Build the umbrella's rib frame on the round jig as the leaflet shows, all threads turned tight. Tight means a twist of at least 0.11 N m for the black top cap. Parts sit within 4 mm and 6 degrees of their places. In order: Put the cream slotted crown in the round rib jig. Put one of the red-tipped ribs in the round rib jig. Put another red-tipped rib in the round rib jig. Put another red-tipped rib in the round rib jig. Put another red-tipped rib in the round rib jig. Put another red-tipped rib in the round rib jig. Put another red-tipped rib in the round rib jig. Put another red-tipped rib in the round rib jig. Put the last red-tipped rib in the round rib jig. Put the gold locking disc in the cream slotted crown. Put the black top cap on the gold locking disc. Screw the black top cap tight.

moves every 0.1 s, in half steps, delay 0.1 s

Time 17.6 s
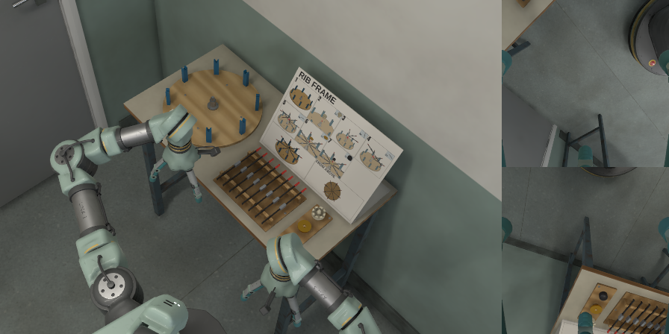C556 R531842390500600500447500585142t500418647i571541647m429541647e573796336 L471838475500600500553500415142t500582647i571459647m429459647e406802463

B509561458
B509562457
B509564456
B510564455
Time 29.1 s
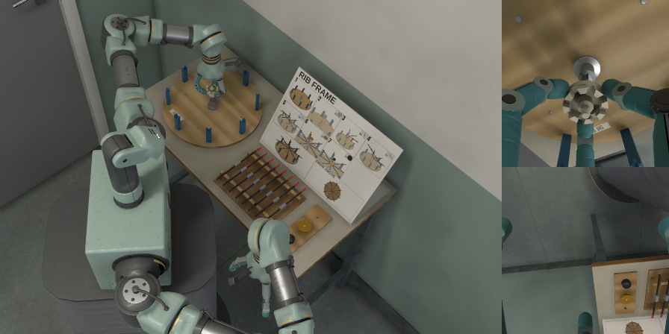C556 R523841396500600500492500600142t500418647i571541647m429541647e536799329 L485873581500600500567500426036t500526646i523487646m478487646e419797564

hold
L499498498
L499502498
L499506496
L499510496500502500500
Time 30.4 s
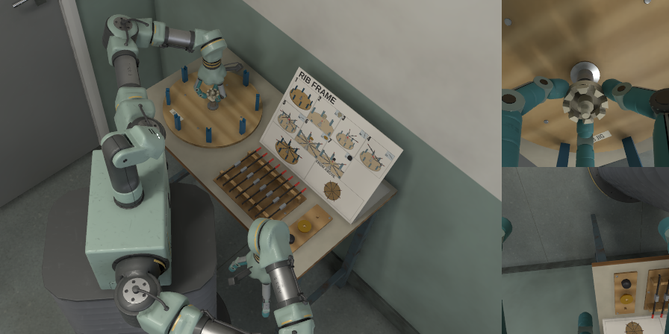C556 R523841396500600500492500600142t500418647i571541647m429541647e536799329 L486879581500600500566500425036t500526646i523487646m478487646e420798565

hold
hold
hold
Lt500494498i492505497m508504497
Lt500499500i499501500m501500500
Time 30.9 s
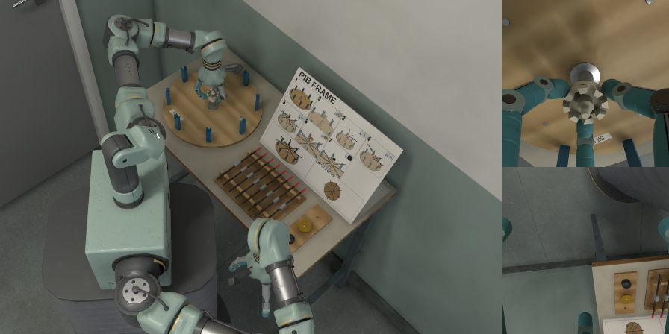C556 R523841396500600500492500600142t500418647i571541647m429541647e536799329 L486879581500600500566500425036t500527646i523487646m478487646e421798565

Lt500501500i501499500m499499500
Lt500503500i502499500m498499500
Lt500504500i503499500m497499500
Lt500504500i503499500m497499500
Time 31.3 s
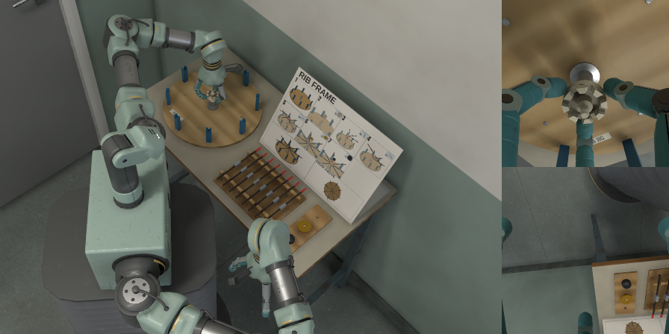C556 R523841396500600500492500600142t500418647i571541647m429541647e536799329 L486880581500600500566500425042t500530646i526485646m476485646e421798565

Lt500502500i502499500m497498500
Lt500502500i502498500m497498500
Lm497499500
Li502499500
L498488499t500501500
L496472499
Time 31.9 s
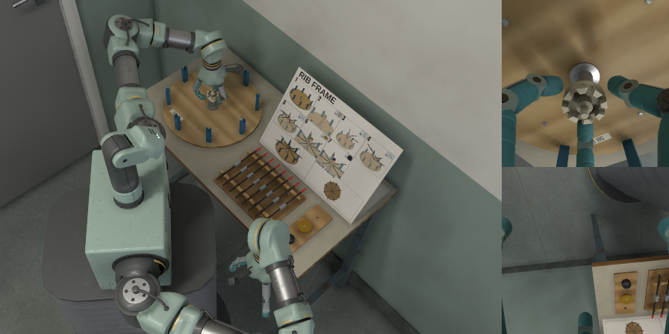C556 R523841396500600500492500600142t500418647i571541647m429541647e536799329 L486880581500600500566500425050t500533646i529483646m471484646e421798565

L500458494
L504452485
L516454465
L533460435
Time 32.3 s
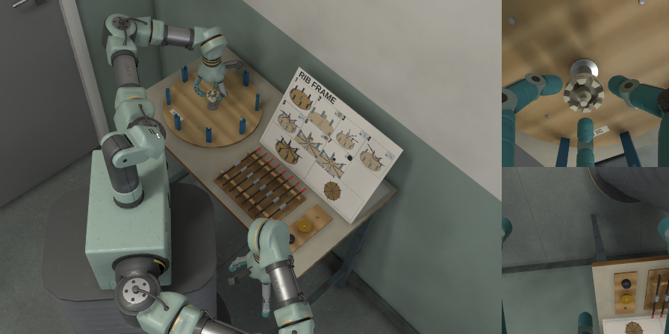C556 R523841396500600500492500600142t500418647i571541647m429541647e536799329 L486873579500600500566500425051t500534646i529483646m471484646e420797564

L550468404
L564476379
L570484364
L574488359
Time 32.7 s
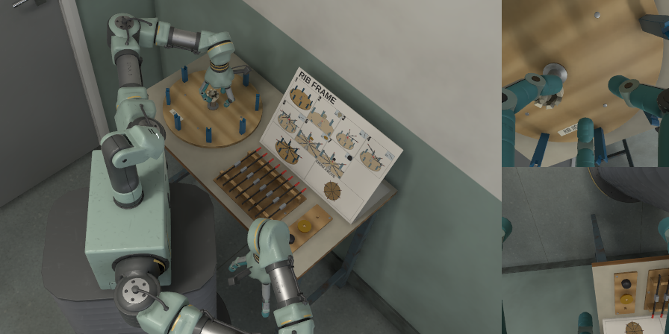C556 R523841396500600500492500600142t500418647i571541647m429541647e536799329 L495869564500600501566501425051t500534646i529483646m471484646e427799566

L574494357498500499500
L574498357
L574502357
L574506357e651552487
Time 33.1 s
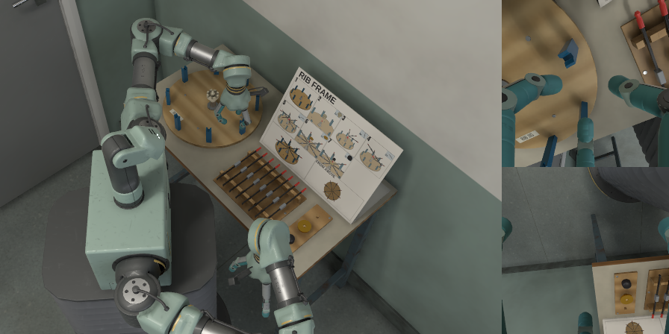C556 R523841396500600500492500600142t500418647i571541647m429541647e536799329 L508868540500600500566500425051t500534646i529483646m471484646e447807568

L576508357e657546476
L574512357
L574514359500498500500
L572518358
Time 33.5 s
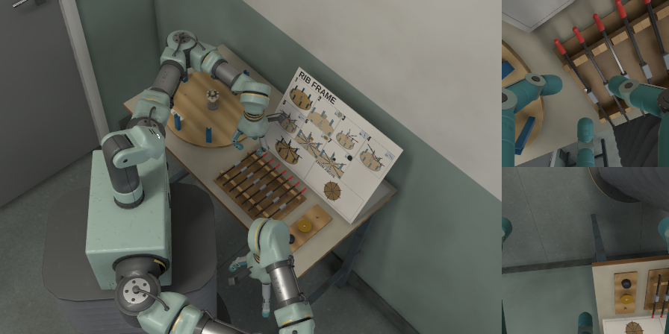C556 R523841396500600500492500600142t500418647i571541647m429541647e536799329 L522870516500600500566500425051t500534646i529483646m471484646e474815563

L573522361
L570528364
L565532375
L554534393
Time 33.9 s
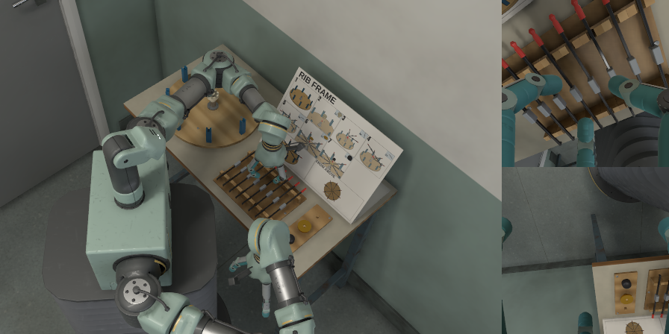C556 R523841396500600500492500600142t500418647i571541647m429541647e536799329 L534875492499600500567501426051t500534646i529483646m471484646e498822549

L541534416
L526530445
L515524469
hold
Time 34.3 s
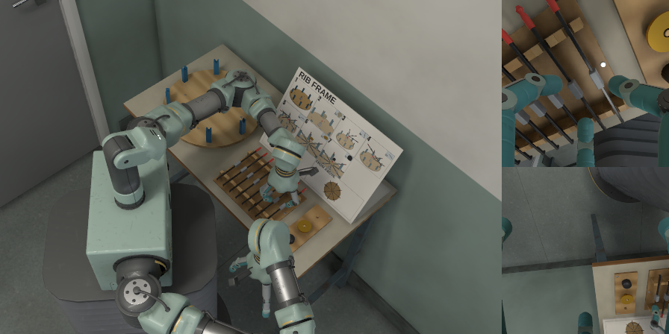C556 R523841395500600500492500600142t500418647i571541647m429541647e536799329 L542881479499600500567501426051t500534646i529483646m471484646e508826539

L502504494
hold
hold
hold
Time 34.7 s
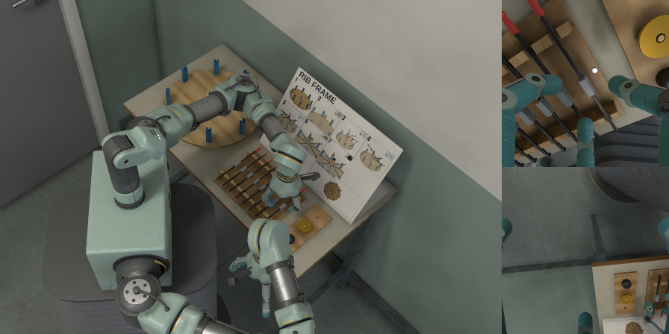C556 R523841396500600500492500600142t500418647i571541647m429541647e536799329 L542882478500600500567500426051t500534646i529483646m471484646e508827539

hold
hold
L497498503
hold
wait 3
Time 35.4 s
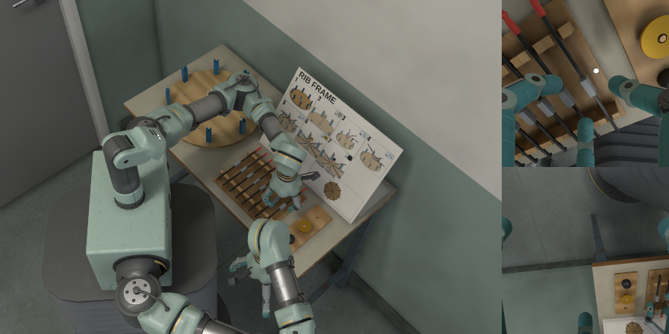C556 R523841396500600500492500600142t500418647i571541647m429541647e536799329 L542882478500600500567500426051t500534646i529483646m471484646e508827539

L496508499t500494500i494503500m506503500
L496520499t500489500i490505500m509505500
L496528499t500489500i490505500m509505500
L498526499t500489500i490506500m509505500
L500520500t500489500i490506500m509505500
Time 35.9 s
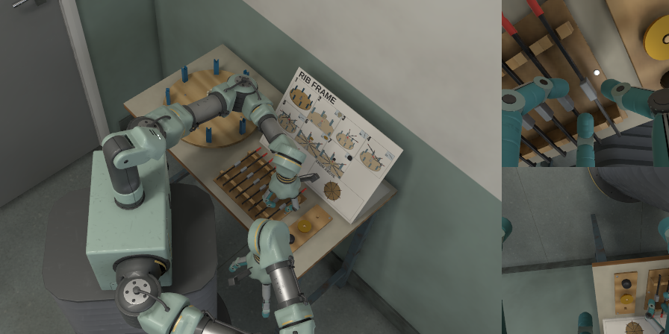C556 R523841396500600500492500600142t500418647i571541647m429541647e536799329 L542886478500600500567500426030t500523646i520488646m479488646e507829539

L500512500t500499500i498501500m501501500
L498506499t500496498i494504497m506504497
Lt500497500i497502500m504502500
Lt500497501m502501501
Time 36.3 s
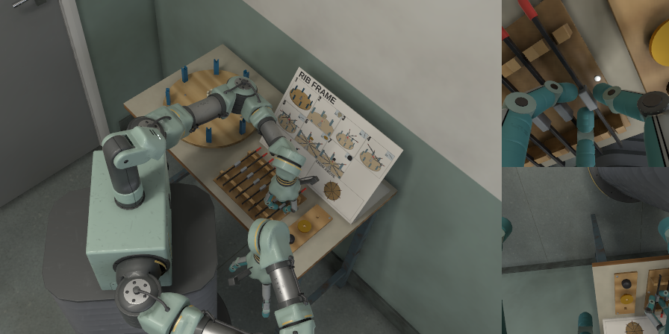C556 R523841396500600500492500600142t500418647i571541647m429541647e536799329 L542888478500600500567500426015t500516645i513492645m486492645e507830539

L498498499t500502501i501499501m498499501
Lt500498498i497502498m502502498
Lt500494496i493505495m506504496
Lt500490496i489507494m511506495
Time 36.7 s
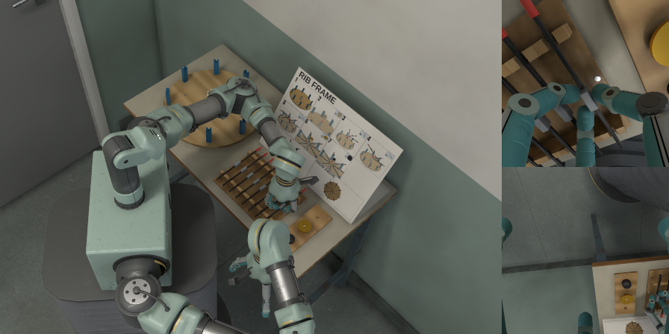C556 R523841396500600500492500600142t500418647i571541647m429541647e536799329 L542888478500600500567500426011t500515646i511493645m488493645e507830539

Li492506496m509505496
Li495505498m505505498
L498494499t500491496i498505498m502505498
L498480499i498506498
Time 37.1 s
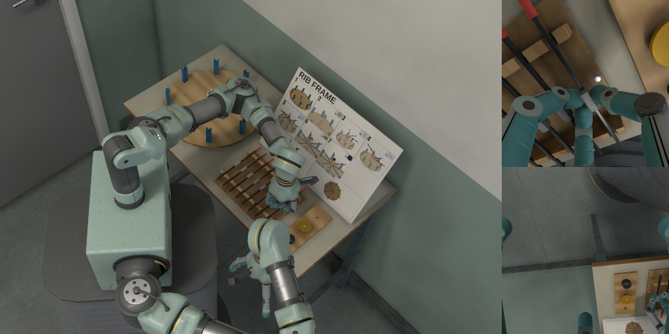C556 R523841396500600500492500600142t500418647i571541647m429541647e536799329 L542888478500600500567500426006t500514646i507494644m493494644e507830539

L496464501
L490452505m501506498
L479448517500502500500
L455446539500508500500
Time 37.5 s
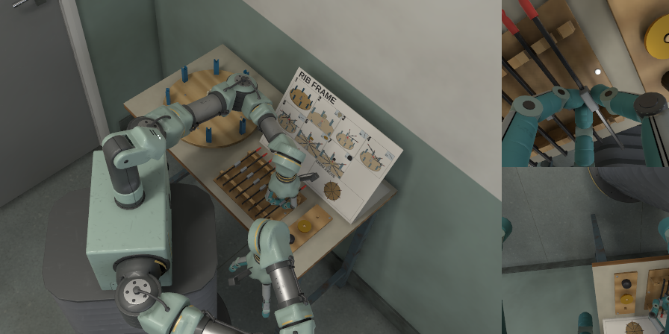C556 R523841396500600500492500600142t500418647i571541647m429541647e536799329 L541882479500600500567500425006t500514646i507494644m492494644e506826540

L436444565500514500500t500492496i495505497m505504497
L418442589500520500500
L411444606500526500500
L413450616500530500500
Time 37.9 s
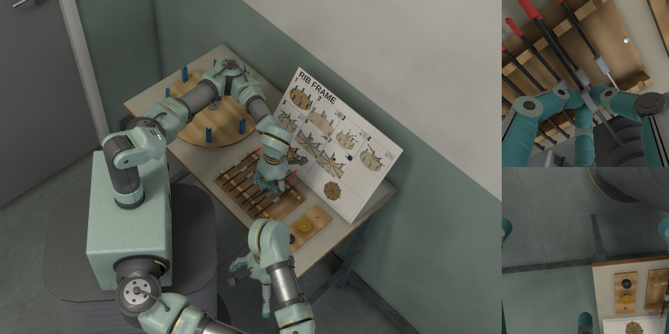C556 R523841396500600500492500600142t500418647i571541647m429541647e536799329 L529873492500600500559500419006t500514646i506494644m493494644e493819553

L417456624500532500500
L425462630502534501500
L434468637502536501500
L443474640501536502500
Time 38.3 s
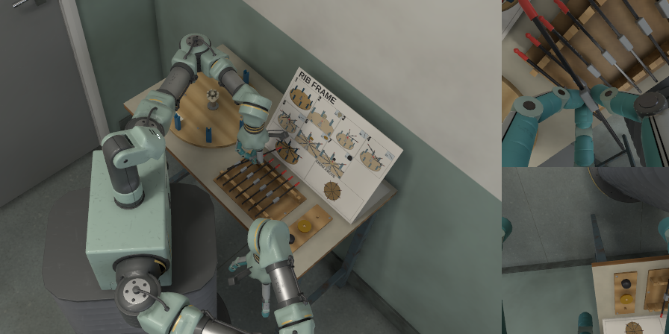C556 R523841396500600500492500600142t500418647i571541647m429541647e536799329 L516866515501600500542500409006t500514646i506494644m493494644e467810565

L450480644499538502500
L459486649500538500500
L467490651500536500500
L477498652502536501500
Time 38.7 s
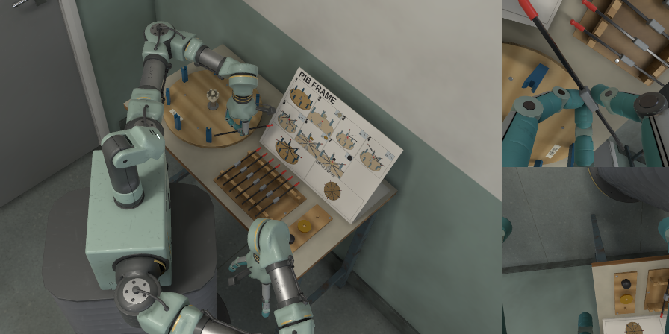C556 R523841396500600500492500600142t500418647i571541647m429541647e536799329 L509864540500600499521499402006t500514646i506494644m493494644e444805568

L486504652502534501500
L497512649502532501500
L505518641502528499500
L511524622502522499500
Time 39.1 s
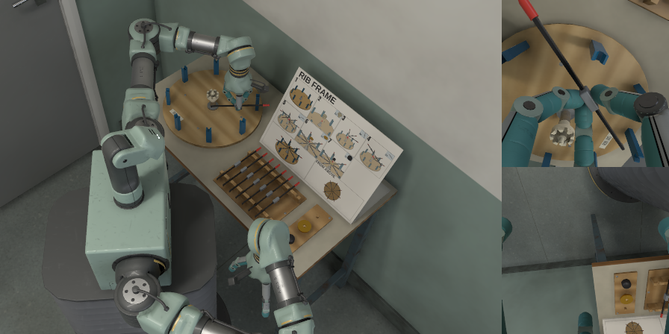C556 R523841396500600500492500600142t500418647i571541647m429541647e536799329 L507866566500600499503499400006t500514646i506494644m493494644e437804568

L513526599502518499500
L512526566
L509524540
hold
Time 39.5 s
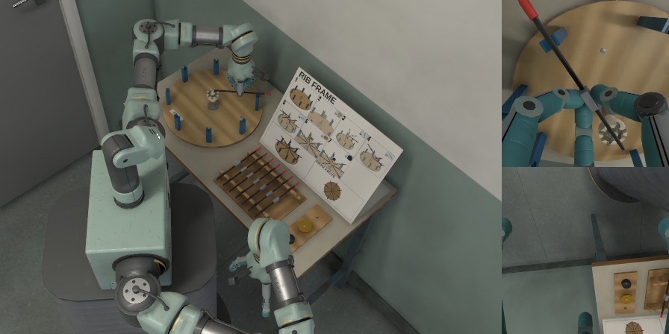C556 R523841396500600500492500600142t500418647i571541647m429541647e536799329 L510871580500600499495499400006t500514646i506494644m493494644e440805568

L500506506
hold
hold
hold
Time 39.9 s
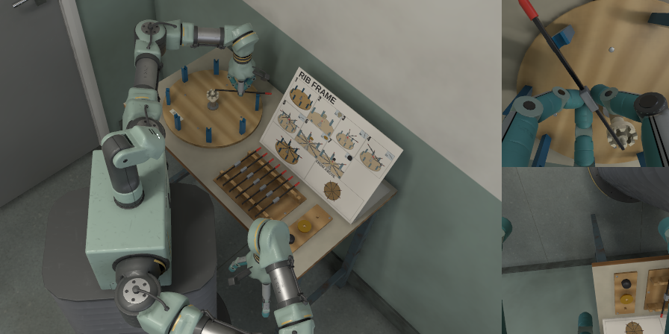C556 R523841396500600500492500600142t500418647i571541647m429541647e536799329 L510872581500600500495500400006t500514646i506494644m493494644e441805568

hold
L499496496
L500496494
hold
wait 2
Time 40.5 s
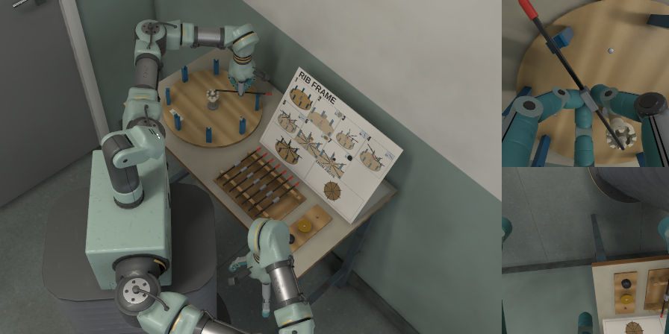C556 R523841396500600500492500600142t500418647i571541647m429541647e536799329 L510872580500600500495500400006t500514646i506494644m493494644e441805568

L499508498
L499520498
L498528499
L498526499
L498516499
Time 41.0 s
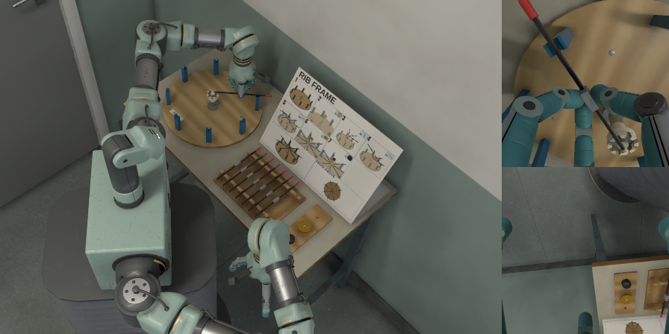C556 R523841396500600500492500600142t500418647i571541647m429541647e536799329 L510876580500600500495500400006t500514646i506494644m493494644e441806568

L497506497
hold
hold
hold
